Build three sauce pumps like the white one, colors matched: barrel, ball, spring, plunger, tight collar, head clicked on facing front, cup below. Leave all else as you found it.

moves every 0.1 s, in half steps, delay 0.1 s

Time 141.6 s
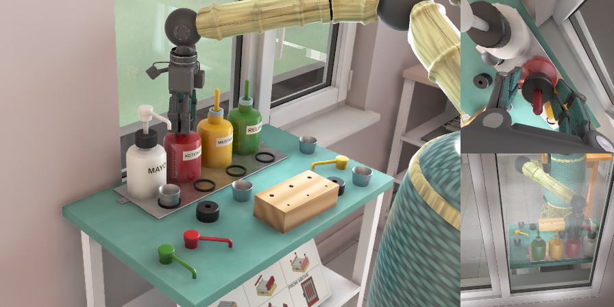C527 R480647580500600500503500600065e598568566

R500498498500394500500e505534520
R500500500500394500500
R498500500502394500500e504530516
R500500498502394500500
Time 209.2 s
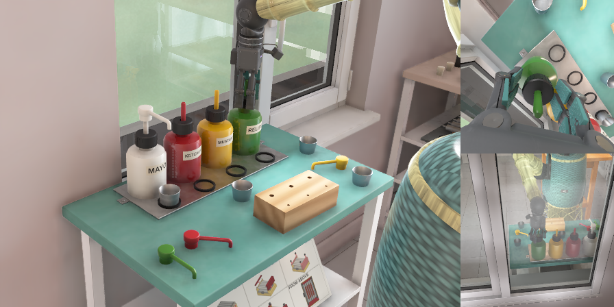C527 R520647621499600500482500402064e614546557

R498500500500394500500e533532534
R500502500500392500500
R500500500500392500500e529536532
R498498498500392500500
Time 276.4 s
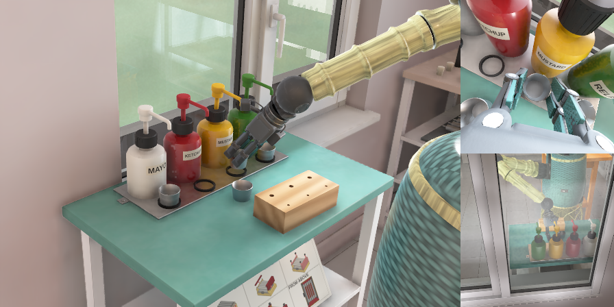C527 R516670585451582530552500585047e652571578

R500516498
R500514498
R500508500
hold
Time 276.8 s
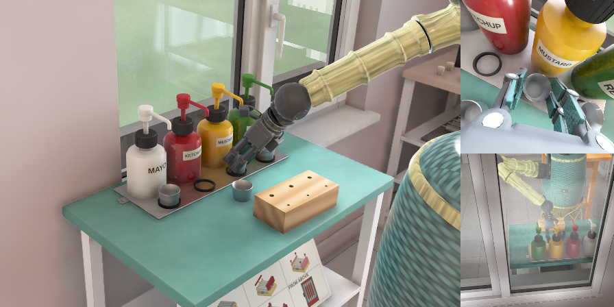C527 R516674586451582531553500585047e651573579

hold
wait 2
R500500500498500500518
hold
hold
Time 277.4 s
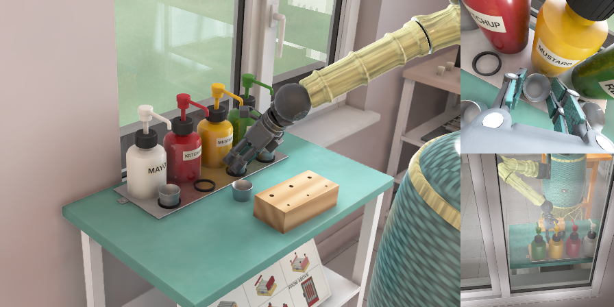C527 R516674586451582530553500585055e651573579

hold
R501494496
R507484493
R514474488e519490493
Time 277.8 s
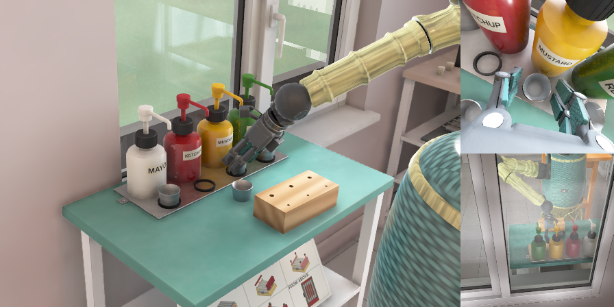C527 R516673585451582530553500585066e651573579

R518468485e527488492
R518466471e523484491
R513470452e512478488
R512478428500500498504e500478488
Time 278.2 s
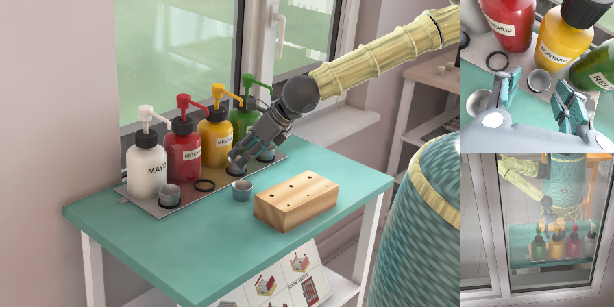C527 R520667581451582530553500585065e656570577

R512486412e492480489
R513494405500500500500e487482492
R514506409e481488497
R510510426e480494499
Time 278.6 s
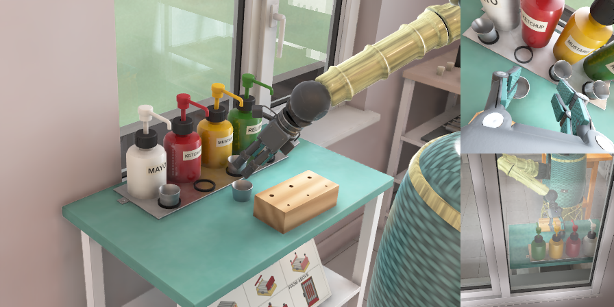C527 R523664562451582530553500585069e656565575

R507508451
R504506473
R501502490
hold
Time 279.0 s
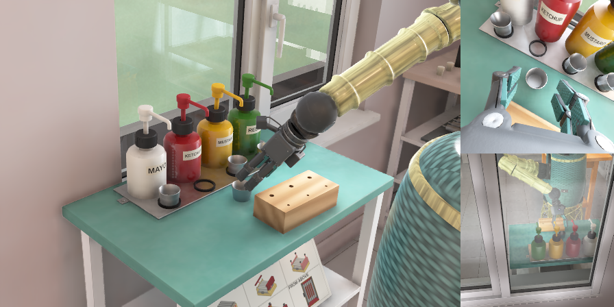C527 R524666553451582530553500585069e652564575

hold
hold
R492510503500500500496
R483522508
R476538515
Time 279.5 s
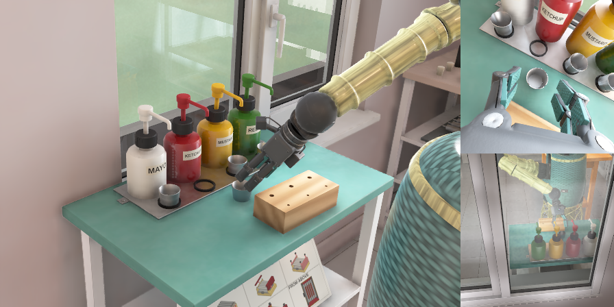C527 R523667553451582530553500585067e651565575

R474542518
R480534513502500500500
R487520508
R494508503
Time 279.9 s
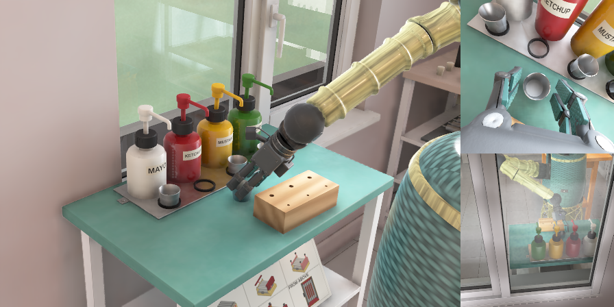C527 R518675556452582530553500585066e645569577

hold
hold
R500500498500500500480
hold
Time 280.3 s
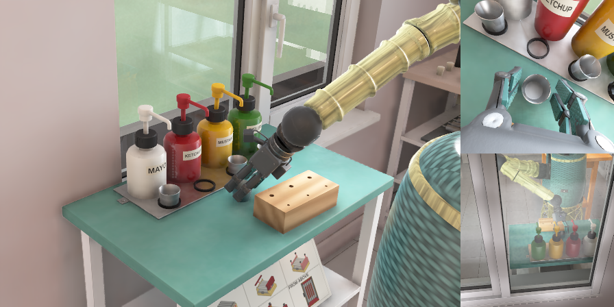C527 R518676557451582531553499585065e644570578

hold
hold
R498498500
R498488500
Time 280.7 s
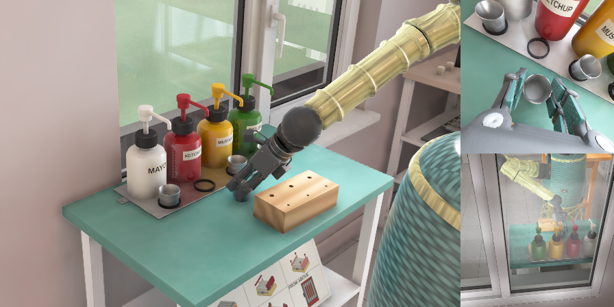C527 R518676556451582531553499585047e644570578

R494478501
R475470508
R450466517e471486492
R429468524
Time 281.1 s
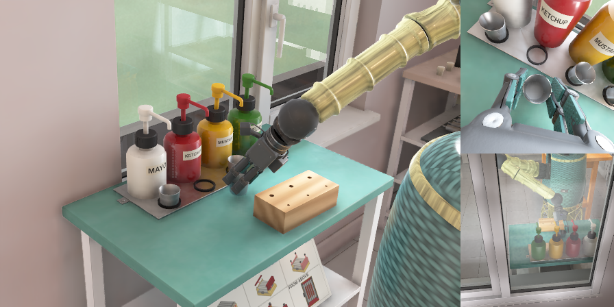C527 R514671558451582531553499585047e643567576

R423474525
R436482519
R459490512
R483496506
